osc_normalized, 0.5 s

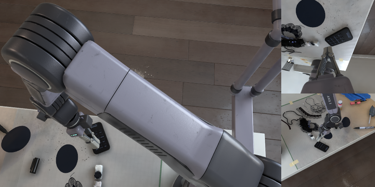R 305 -112 55, -38 23 -90, 5 -96 -27, 0. Camera 172 46 813, 4 -37 -93, -99 -11 0

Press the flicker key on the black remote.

[-0.057, 0.005, -0.143, 0.000, 0.000, 0.000, 1.00]
